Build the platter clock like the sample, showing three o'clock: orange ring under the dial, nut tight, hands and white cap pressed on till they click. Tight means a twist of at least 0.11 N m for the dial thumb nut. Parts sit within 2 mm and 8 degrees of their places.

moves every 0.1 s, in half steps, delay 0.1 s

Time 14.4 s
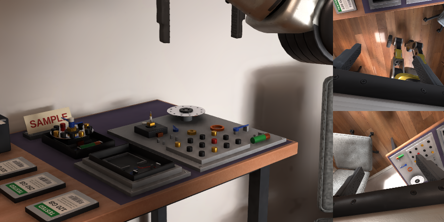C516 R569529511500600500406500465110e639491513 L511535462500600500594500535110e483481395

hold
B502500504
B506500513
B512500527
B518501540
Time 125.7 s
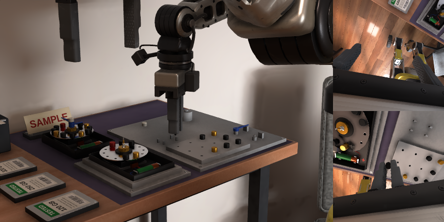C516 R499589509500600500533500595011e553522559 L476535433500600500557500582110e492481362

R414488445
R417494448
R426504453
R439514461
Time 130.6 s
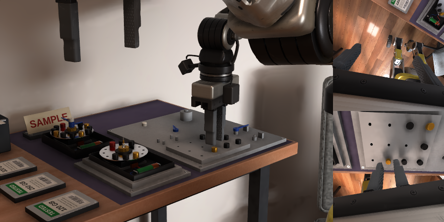C516 R521596513500600501556500583022e566524567 L476535433500600500557500582110e492481362

hold
hold
hold
R500506500
R500512500
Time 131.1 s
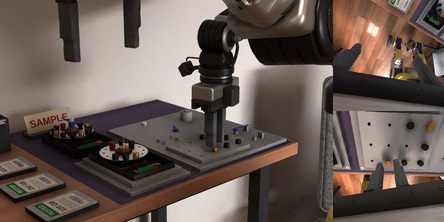C516 R521597513500600501556500583022e566525567 L476535433500600500557500582110e492481362

R500516500
R500516500
R500512500
hold
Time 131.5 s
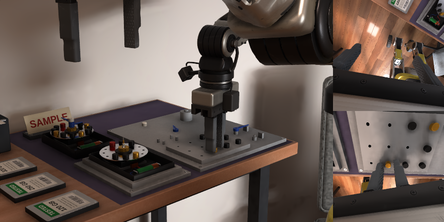C516 R521600513500600501556499583022e566527566 L476535433500600500557500582110e492481362

hold
R500500500499500499487
hold
hold
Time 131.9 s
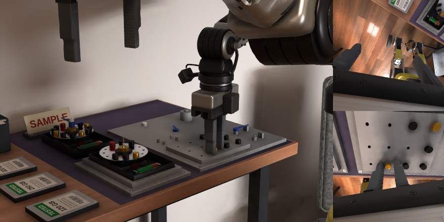C516 R521600513500600500556500583020e566527566 L476535433500600500557500582110e492481362

R500500500
R500498500
R500490500500502500497
R496478498
R472464495500506500500
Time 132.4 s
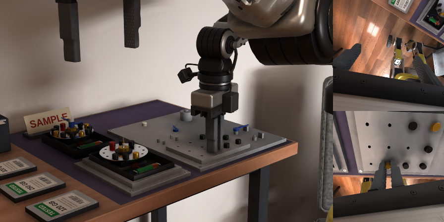C516 R521599513501600500556500583011e566526566 L476535433500600500557500582110e492481362

R442456492501512501500
R420462491500516500500
R409472490500518500500
R406484487500518500500
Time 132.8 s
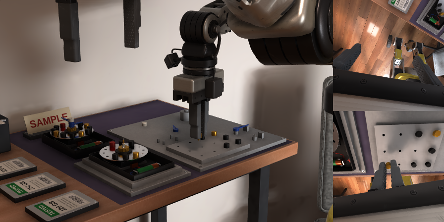C516 R510591511500600500562500578011e559523563 L476535433500600500557500582110e492481362

R409490487500518500500e440494457
R418496489500514500500
R431502491500512503500
R449510494500510503500
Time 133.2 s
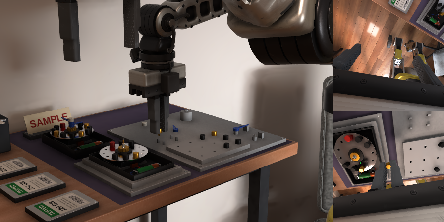C516 R491589509501600500572499570011e546522553 L476535433500600500557500582110e492481362

R468516497501506501500
R483516499
R494514500500502500500
R500510500
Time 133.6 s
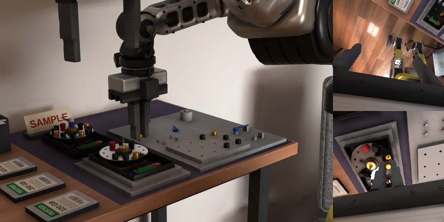C516 R483591508500600500575499566011e541524548 L476535433500600500557500582110e492481362

R501506501
hold
R500502500
hold
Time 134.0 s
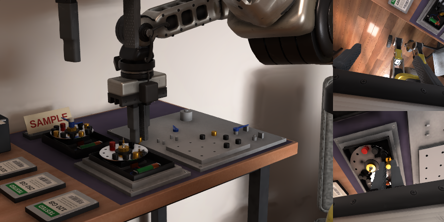C516 R483593508500600500576500566011e541525548 L476535433500600500557500582110e492481362

hold
R500502500
R500506500
R500508500
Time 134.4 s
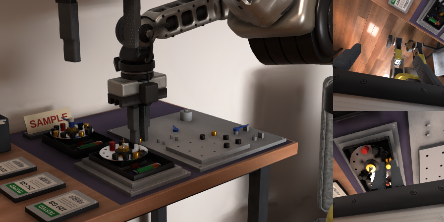C516 R483593508500600500576500566011e541525548 L476535433500600500557500582110e492481362

R500508500
hold
hold
hold
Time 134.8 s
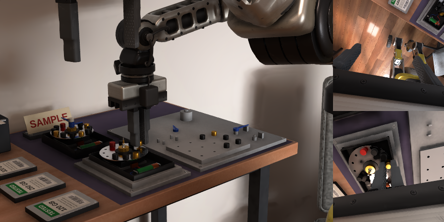C516 R483595508500600500576500566011e541526548 L476535433500600500557500582110e492481362

R500502500
R500506500
hold
R501502499500500500506
hold
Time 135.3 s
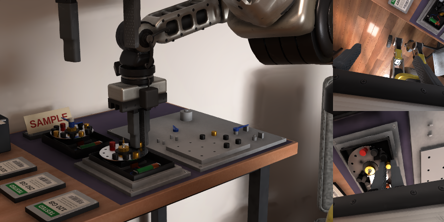C516 R483596508500600500576500566013e541526548 L476535433500600500557500582110e492481362

R500502500
hold
R500500500
hold
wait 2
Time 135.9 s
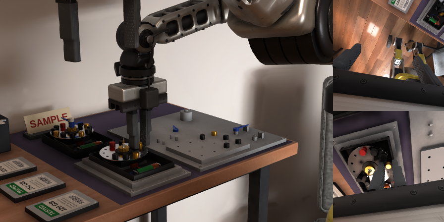C516 R483596508500600500576500566017e541527548 L476535433500600500557500582110e492481362

R500490500
R503482503
R524476519
R547476536500500500505
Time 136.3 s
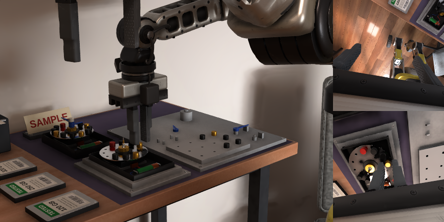C516 R485593509500600500576500566017e543525550 L476535433500600500557500582110e492481362

R565484549
R572492554
R574498557500500500500
R574502557
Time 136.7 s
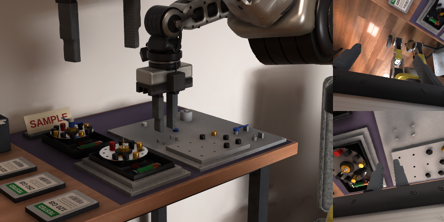C516 R498590519500600500576500566022e554523559 L476535433500600500557500582110e492481362

R574504557
R573508556
R569512551
R562514546e570498521
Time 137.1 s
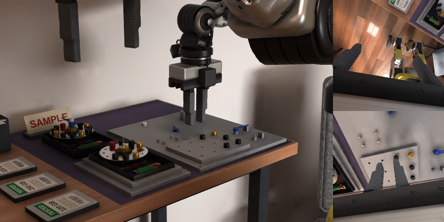C516 R516592533500600500576500566022e576523570 L476535433500600500557500582110e492481362

R546516534e552498513
R530518522
R515518511
R504512504
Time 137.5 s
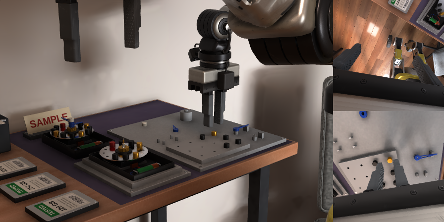C516 R523595538500600500576500566022e583523572 L476535433500600500557500582110e492481362

R499508501
hold
R500502500
hold
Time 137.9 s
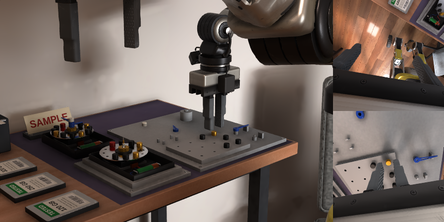C516 R523596538500600500575500566022e584524572 L476535433500600500557500582110e492481362

hold
R500508500
R500514500
R500516500
R500516500
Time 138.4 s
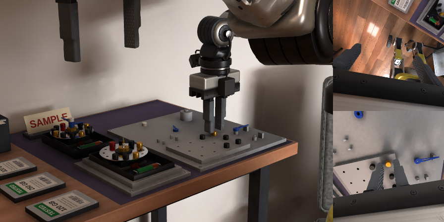C516 R523598538500600500576500566022e584524572 L476535433500600500557500582110e492481362

hold
R500504500
hold
R500502500500500500487
hold
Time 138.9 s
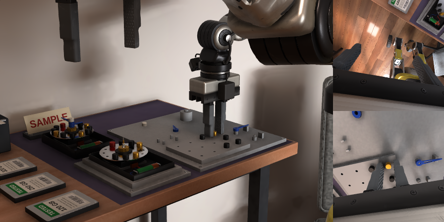C516 R523600538500600500576500566022e583525572 L476535433500600500557500582110e492481362

R500500500
hold
R500494500500500500497
R500484500
R488468489
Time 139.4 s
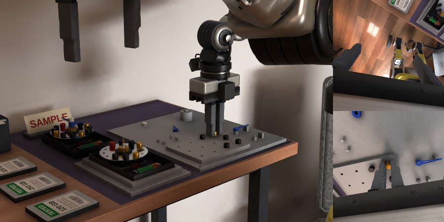C516 R523600538500600500575500566011e583525572 L476535433500600500557500582110e492481362

R466454474
R446452457
R432458448
R426468443e410480465
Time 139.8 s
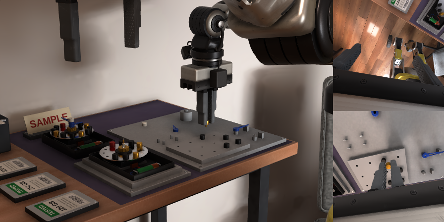C516 R515590532500600500575500566011e572522569 L476535433500600500557500582110e492481362

R422474438e409482457
R422480438
R422484438
R420490437
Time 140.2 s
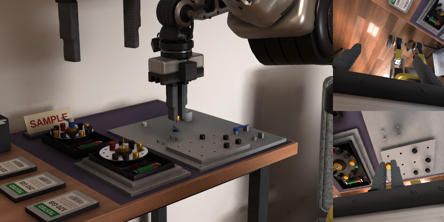C516 R498585518500600500575499566011e553519559 L476535433500600500557500582110e492481362

R419494435
R420498437
R423504440
R431512446
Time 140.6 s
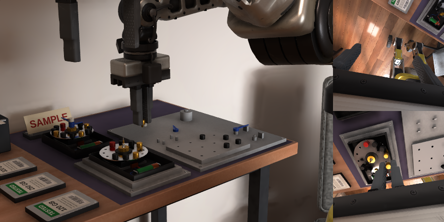C516 R483584506501600500576499565011e541520547 L476535433500600500557500582110e492481362

R441520454
R457528466
R476532481
R486528493
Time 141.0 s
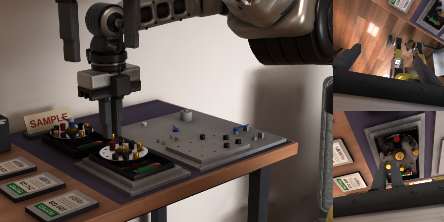C516 R470588496501600500576499566011e531524533 L476535433500600500557500582110e492481362

R494520500
R499514499
R500508500
hold
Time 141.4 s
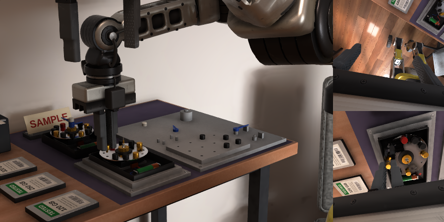C516 R468592495500600500575500566011e530526530 L476535433500600500557500582110e492481362

hold
hold
R501504501
R501508501
R500508500
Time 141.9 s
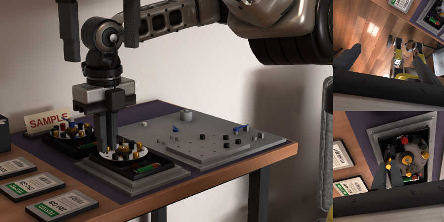C516 R468593495500600500576500566011e530527531 L476535433500600500557500582110e492481362

R500508500
hold
hold
hold
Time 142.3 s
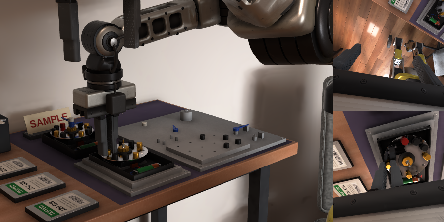C516 R469595495500600500575500566011e530528530 L476535433500600500557500582110e492481362

R500502500
R500506500
hold
R500502500500500500506
hold
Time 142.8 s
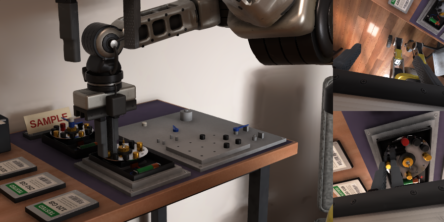C516 R469596495500600500576500566011e530528530 L476535433500600500557500582110e492481362

hold
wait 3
R500492500
R501480501
R513458512500504500500
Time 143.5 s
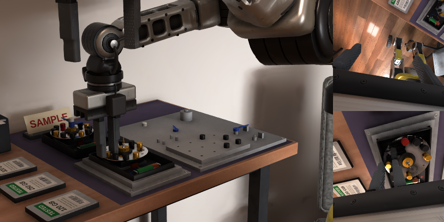C516 R469595495500600500576500566017e530528530 L476535433500600500557500582110e492481362

R532442525500508500505
R554446543500510500500
R572464554500510500500
R581482562499512499500
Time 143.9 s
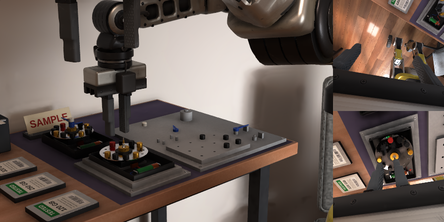C516 R475585500500600500579500562022e535521540 L476535433500600500557500582110e492481362

R582494563499512499500
R582504563500512497500
R581512565501512499500
R581520565500512500500
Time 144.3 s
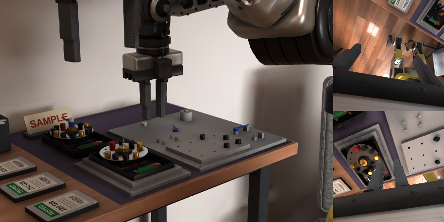C516 R492582514500600500584500555022e550519557 L476535433500600500557500582110e492482362

R581526562499510499500
R574532557500510497500
R565538549501510499500e569508530
R546540534500508500500
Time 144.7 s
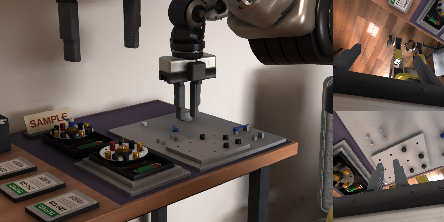C516 R511589528500600500588500547022e572521569 L476535433500600500557500582110e492481362

R526538520500506500500
R509528508
R501516501
hold
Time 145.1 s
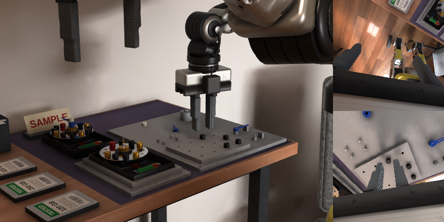C516 R516595532500600500590500544022e575524570 L476535433500600500557500582110e492481362

R500504500
hold
hold
hold
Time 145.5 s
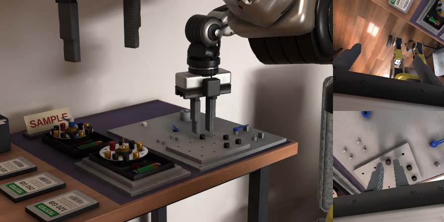C516 R516597532500600500590500544022e575524570 L476535433500600500557500582110e492481362

R500506500
R500514500
R500518500
R500516500
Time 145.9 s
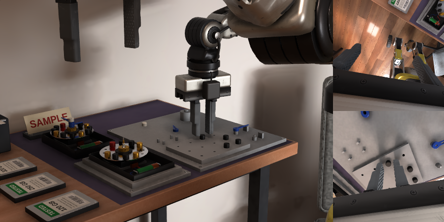C516 R516598532500600500590500544022e575525570 L476535433500600500557500582110e492481362

R500510500
R500504500
hold
R500500500500500500487
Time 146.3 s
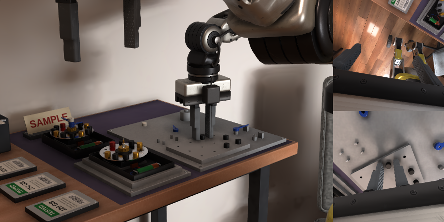C516 R516600532500600500590500544022e575526570 L476535433500600500557500582110e492481362

hold
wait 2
R500498500500500500497
R500490500
R497478497
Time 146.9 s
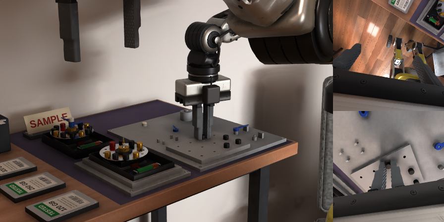C516 R516600532500600500590500544011e575526570 L476535433500600500557500582110e492481362

R476464479500506500500
R453456456500512500500
R437462441500516500500
R428474433500518500500e415488458
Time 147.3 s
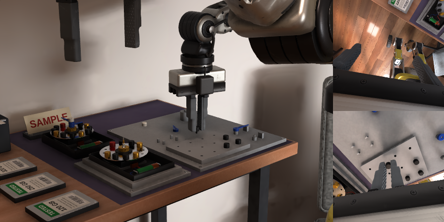C516 R511593528500600500592500540011e569523568 L477535433500600500557500582110e492481362

R425484430500518500500e411492448
R425490430500518500500e418498444
R434496438499516501500
R444502448499512501500
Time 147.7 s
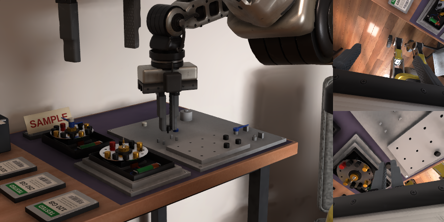C516 R495589513500600500596500527011e551522557 L476535433500600500557500582110e492481362

R458510462500508500500
R472514474500506500500
R487516488
R495514497
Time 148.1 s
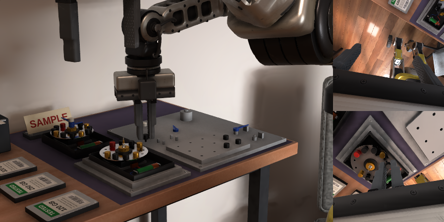C516 R486591504501600500598499520011e541524548 L476535433500600500557500582110e492481362

R500510500
R500506500
R500504500500502500500
hold
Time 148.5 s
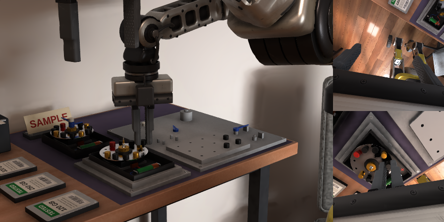C516 R485593503500600500598500520011e541525547 L476535433500600500557500582110e492481362

hold
hold
R500502500
R500506500
R500508500
